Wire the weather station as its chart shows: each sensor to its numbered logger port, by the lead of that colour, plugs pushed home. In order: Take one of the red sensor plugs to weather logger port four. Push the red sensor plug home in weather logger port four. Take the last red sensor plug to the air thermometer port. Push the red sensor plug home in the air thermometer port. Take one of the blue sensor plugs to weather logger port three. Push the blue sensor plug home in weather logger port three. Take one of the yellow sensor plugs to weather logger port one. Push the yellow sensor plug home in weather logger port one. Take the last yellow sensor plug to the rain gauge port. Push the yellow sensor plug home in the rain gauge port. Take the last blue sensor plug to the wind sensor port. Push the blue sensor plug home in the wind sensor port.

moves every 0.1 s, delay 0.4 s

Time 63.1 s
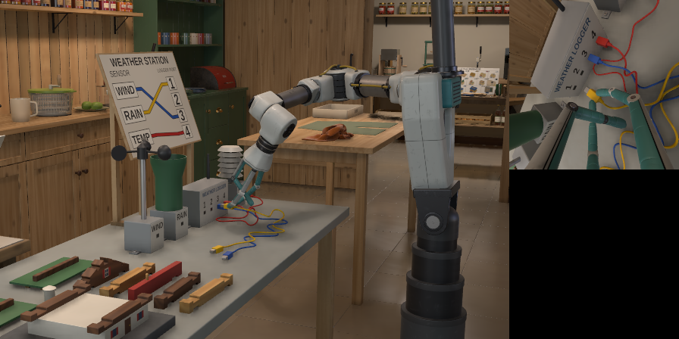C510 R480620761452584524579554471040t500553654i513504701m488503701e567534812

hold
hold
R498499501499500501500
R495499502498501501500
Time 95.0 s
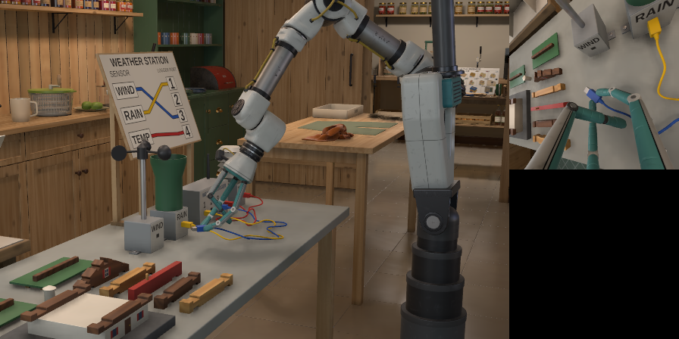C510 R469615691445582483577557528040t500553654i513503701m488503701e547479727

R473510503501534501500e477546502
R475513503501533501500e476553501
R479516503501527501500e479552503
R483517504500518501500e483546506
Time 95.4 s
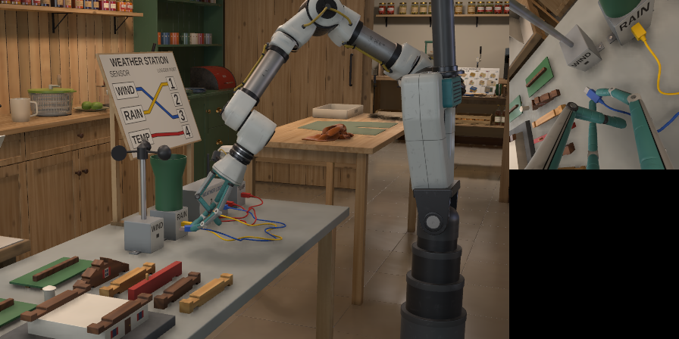C510 R461617693444583501583556503040t500553654i513503701m488503701e542488729

R490513504e489531505
R495507502500504501500e494518504
R498501501e497509502
Re499504501
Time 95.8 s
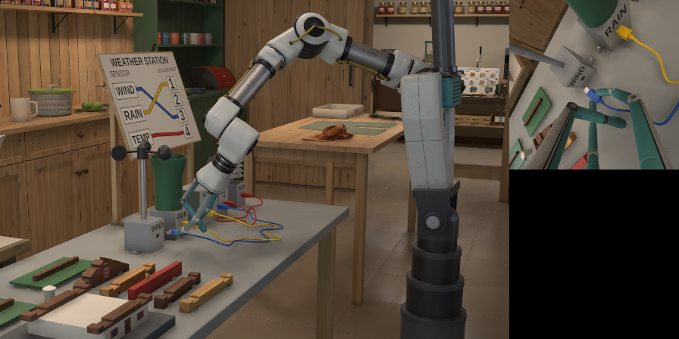C510 R453621695448583521579556475040t500553654i513503701m488503701e535503730

hold
hold
hold
R499499501500501500500
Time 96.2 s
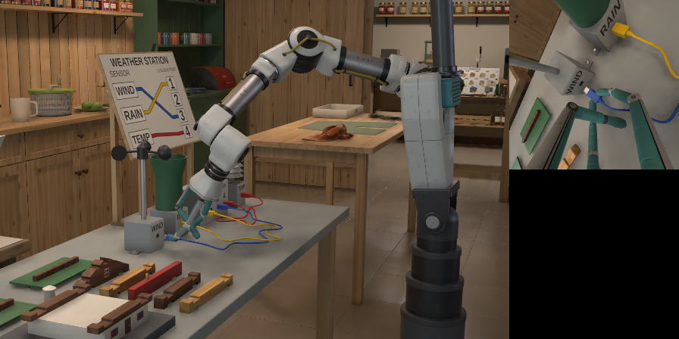C510 R451624696449582523577557471040t500553654i513503701m488503701e534507731

R496499503499502500500
R494498504498503500500
R493497505
R494498504e496515517
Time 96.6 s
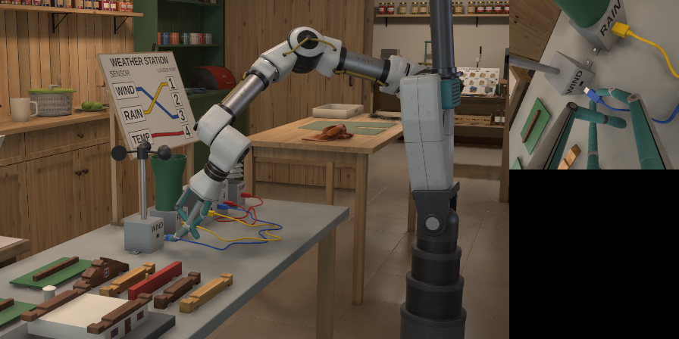C510 R451624696448582523577557471040t500553654i513503701m488503701e534507731

R495498502e495518517
R496499502e496517517
R496499502e497515513
R496499501e498512510
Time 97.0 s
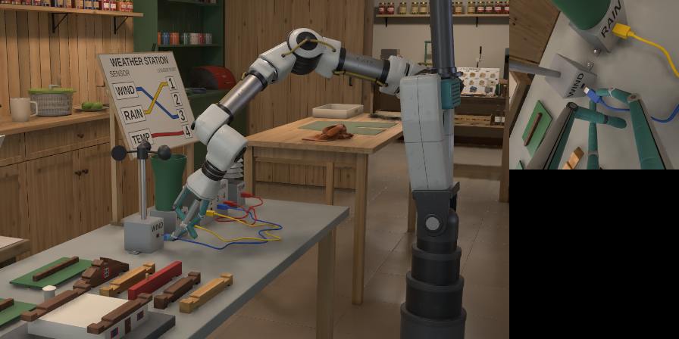C510 R448624698449583523576556468040t500553654i513503701m488503701e533508733

R495498502e498512509
R495498503e498512509
R494497503e498512508
R493498503e498513508
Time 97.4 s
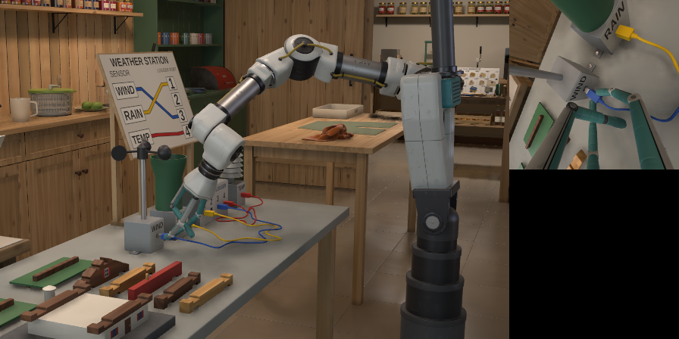C510 R447624698449583523577556468040t500553654i513503701m488503701e532513738

R493498503e498512506
R494498503
hold
hold
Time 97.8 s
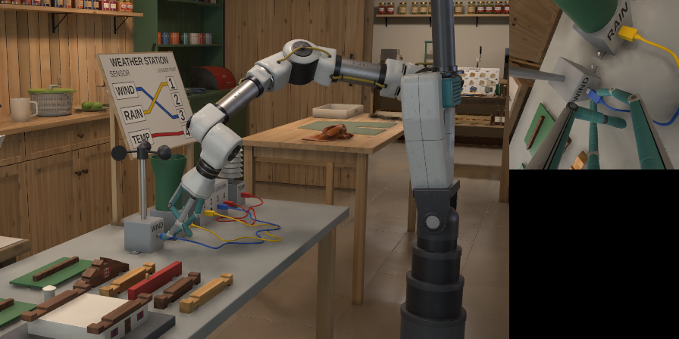C510 R446623699449583523577556468040t500553654i514505701m489505701e532516740

hold
Ri505503500m493504500
Ri509505500m489506500
Ri511505500m489505500
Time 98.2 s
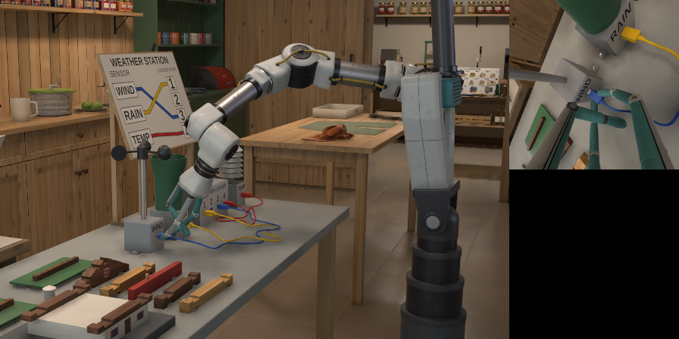C510 R445623699449583523577556468041t500553654i514506702m489506701e532518741

Ri504502500m494503500
Ri498500499m501500499
Rm503498499
Ri497499499
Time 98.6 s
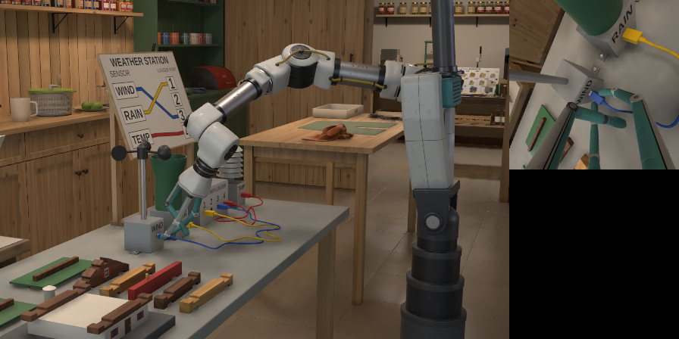C510 R444623700449583523576556468052t500553654i520510702m481511701e532518741

Ri499500499
Ri499500499
hold
hold
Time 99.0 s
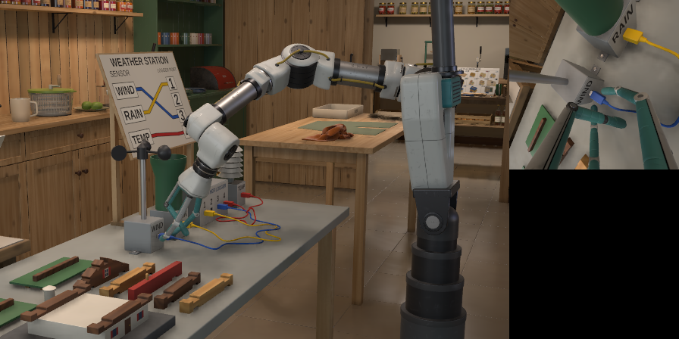C510 R444623700449583523576556468052t500553654i519511700m480511700e532518741

R507501498502500505500e500502502
R512503497504499510500e500501501
R517505495505499514500e500501499
R517505494506499516500e499505495
R516504494506499516500e498511495
R515504494505499515500e498514498
Re498513499
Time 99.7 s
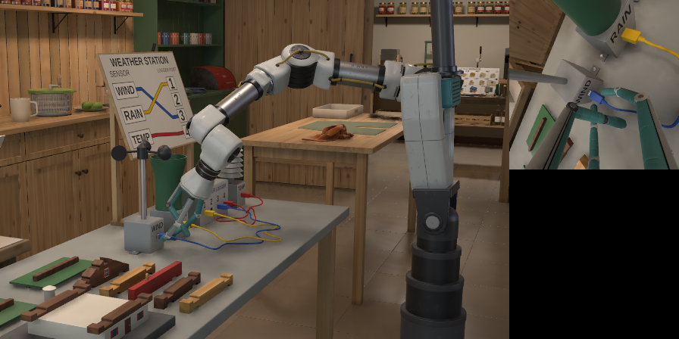C510 R446624700444579525573561470052t500553654i519511700m480511700e532517741

R506500498502499506500
hold
hold
hold
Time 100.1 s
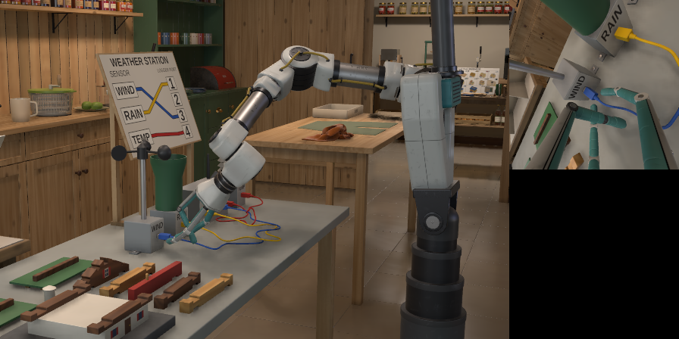C510 R450625699431567528562574474052t500553654i519511700m480511700e531520741

hold
hold
hold
R501499500
